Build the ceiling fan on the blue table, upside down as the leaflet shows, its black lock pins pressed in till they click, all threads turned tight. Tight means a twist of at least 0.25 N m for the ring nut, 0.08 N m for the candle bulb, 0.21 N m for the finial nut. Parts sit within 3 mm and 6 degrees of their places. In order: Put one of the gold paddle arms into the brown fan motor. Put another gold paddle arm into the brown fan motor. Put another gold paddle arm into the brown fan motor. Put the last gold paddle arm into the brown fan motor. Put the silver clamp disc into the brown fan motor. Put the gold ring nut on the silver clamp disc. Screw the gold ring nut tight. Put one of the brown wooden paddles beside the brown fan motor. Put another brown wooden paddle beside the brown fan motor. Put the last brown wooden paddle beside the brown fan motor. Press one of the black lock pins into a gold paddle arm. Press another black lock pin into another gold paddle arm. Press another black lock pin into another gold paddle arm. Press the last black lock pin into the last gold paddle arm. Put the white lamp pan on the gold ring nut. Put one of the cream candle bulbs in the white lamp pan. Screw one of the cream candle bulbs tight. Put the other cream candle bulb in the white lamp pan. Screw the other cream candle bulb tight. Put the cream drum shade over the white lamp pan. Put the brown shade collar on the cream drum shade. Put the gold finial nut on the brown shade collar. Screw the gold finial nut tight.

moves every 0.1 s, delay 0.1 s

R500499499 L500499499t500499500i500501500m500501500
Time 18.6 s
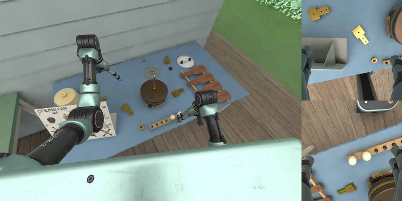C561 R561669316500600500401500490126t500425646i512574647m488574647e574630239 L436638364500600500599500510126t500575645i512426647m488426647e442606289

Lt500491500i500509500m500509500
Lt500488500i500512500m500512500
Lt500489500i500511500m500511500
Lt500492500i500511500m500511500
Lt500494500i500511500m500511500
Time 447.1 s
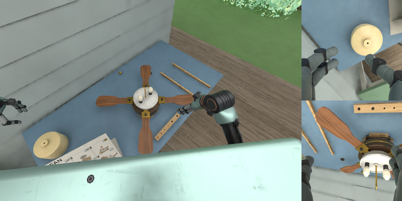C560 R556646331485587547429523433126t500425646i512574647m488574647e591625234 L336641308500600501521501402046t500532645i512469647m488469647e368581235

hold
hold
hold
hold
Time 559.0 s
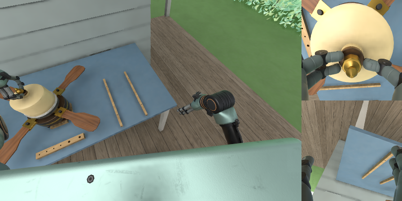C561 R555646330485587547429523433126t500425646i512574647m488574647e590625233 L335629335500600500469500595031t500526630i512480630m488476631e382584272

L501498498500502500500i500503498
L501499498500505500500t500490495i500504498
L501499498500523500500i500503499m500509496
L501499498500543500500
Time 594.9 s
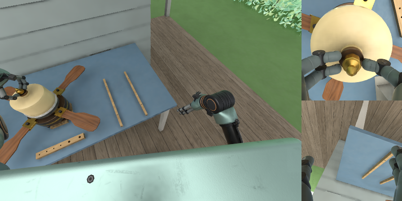C561 R555646330485587547429523433126t500425646i512574647m488574647e590625233 L335629335500600500515500401030t500524629i512477630m488477630e381584272

L501498499500446500500
L501498500500446500500
L501498499500446500500
L501499499500446500500
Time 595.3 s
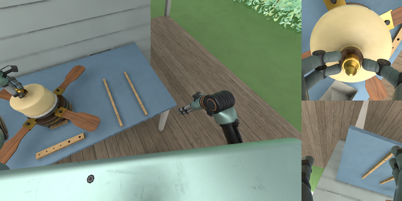C561 R555646330485587547429523433126t500425646i512574647m488574647e590625233 L335629336500600500582500442030t500524629i512477630m488477630e381584272

L501499498500446500500
L501498499501447500500
L501498498500445500500
L501498499500445500500
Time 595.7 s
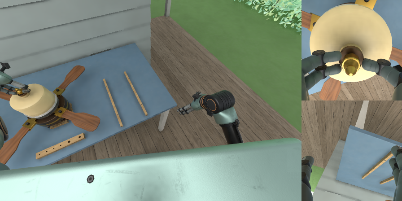C561 R555646330485587547429523433126t500425646i512574647m488574647e590625233 L335629335500600500598500520030t500524629i512477630m488477630e381584272

L501499499500446500500
L501499499500446500500
L501499499500446500500
L501498499500446500500
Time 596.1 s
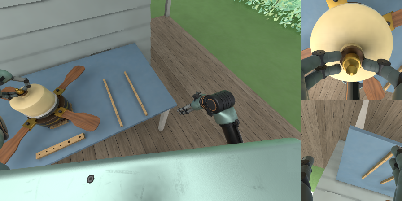C561 R555646330485587547429523433126t500425646i512574647m488574647e590625233 L335629336500600500553500585030t500524629i512477630m488477630e381584272

L501498499500447500500
L502499499500446500500
L502499499500449500500
L501499498500469500500
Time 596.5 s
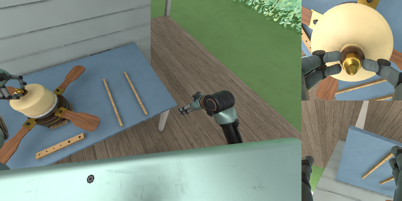C561 R555646330485587547429523433126t500425646i512574647m488574647e590625233 L335629336500600500478500597030t500524629i512477630m488477630e382584272

L501498498500489500500
hold
hold
L500499499t500496500i500504500m500504500
L500499500501501501500t500493500i500507500m500507500
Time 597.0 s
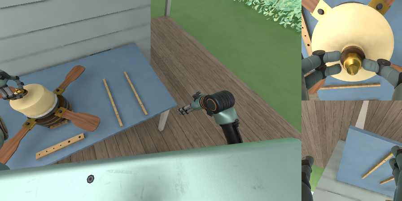C561 R555646330485587547429523433126t500425646i512574647m488574647e590625233 L335629335500600500468500595029t500523629i512478630m488477630e381584272

Lt500498500i500501500m500501500
L501499498500502500500t500498498i500501499m500501499
Lt500495497i500503498m500502498
L501499498500505500500t500495497m500503498
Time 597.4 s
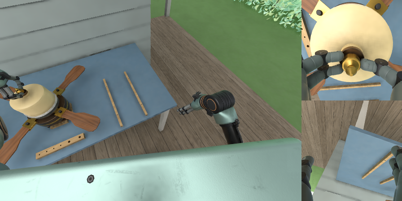C561 R555646330485587547429523433126t500425646i512574647m488574647e590625233 L335629336500600500470500595022t500520629i512481629m488481629e381584272

L502499498500523500500t500493497i500505498m500505498
L502498498500543501500m500505499
L502498498500552501500
L501498498500554500500t500493498
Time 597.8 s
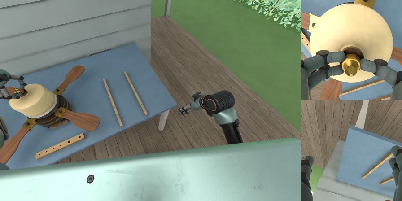C561 R555646330485587547429523433126t500425646i512574647m488574647e590625233 L335629336499600500523500597020t500519628i512482629m488483629e382584272

L501498498500554500500i500505499
L501498498500554501500t500493497
L501498498500553501500m500505498
L500498498500554500500
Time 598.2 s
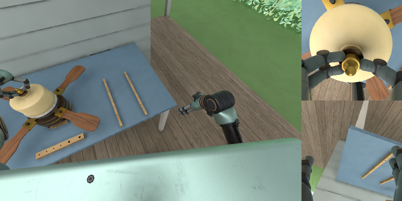C561 R555646330485587547429523433126t500425646i512574647m488574647e590625233 L335629336499600500586500550019t500519629i512482630m488483630e381584272

L500498498500554500500
L500498498500554500500
L500498499500553500500
L500498499500553500500
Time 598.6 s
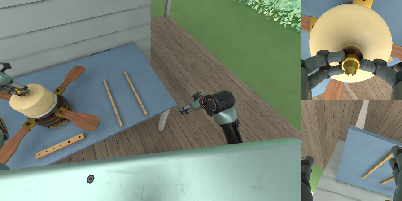C561 R555646330485587547429523433126t500425646i512574647m488574647e590625233 L335629335500600500596500473019t500519629i512483630m488483630e381584272

L500498499500554500500
L500498499500555501500
L500498500501554501500
L500498500500554500500
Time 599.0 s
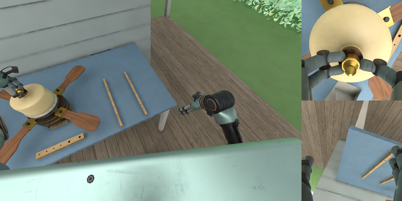C561 R555646330485587547429523433126t500425646i512574647m488574647e590625233 L335629335499600500547501412019t500519629i512482630m488483630e381584272

L500498500500554500500
L501498500500554500500
L501498500500554500500
L501498500500553500500
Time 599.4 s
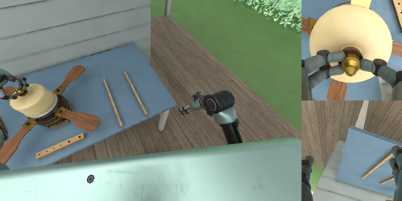C561 R555646330485587547429523433126t500425646i512574647m488574647e590625233 L335629335500600500468500405019t500519629i512482630m488483630e382584272

L501498500500554500500
L502498500500554500500
L502498500500553500500
L502498500500554500500
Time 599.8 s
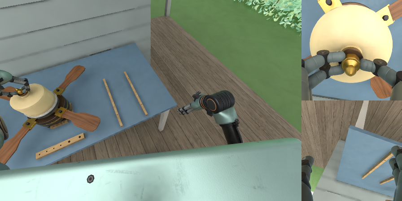C561 R556646330485587547429523433126t500425646i512574647m488574647e590625233 L335629336500600500409500458019t500519629i512482630m488483630e382584272

L502498500500554501500
L503498499501554501500
L503498499500554500500
L502498499500551500500
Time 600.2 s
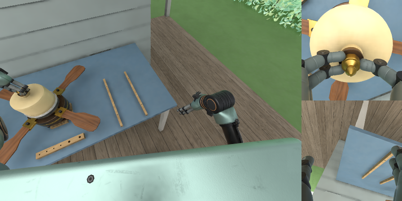C561 R556646330485587547429523433126t500425646i512574647m488574647e590625233 L335629336500600500407500536019t500519629i512483630m488483630e382584272

L503498499500532500500
hold
hold
hold
